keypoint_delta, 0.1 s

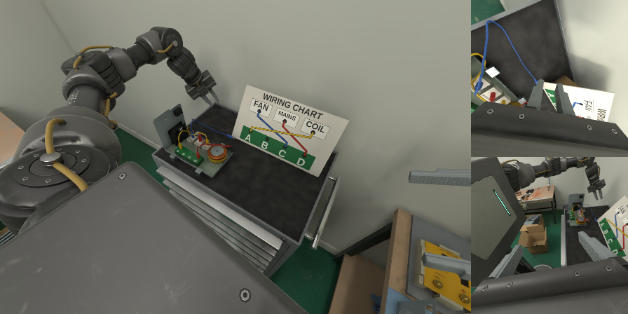R 253 245 102, -84 42 35, 37 -3 93, 110. L -94 487 702, 43 88 19, 83 -47 28, 24. Base. Head 39 51. Camera 653, 0 78 63, 100 0 0

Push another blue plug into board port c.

R500500500500501500499501500 L521510534517491486528493467 B500500500 E500500
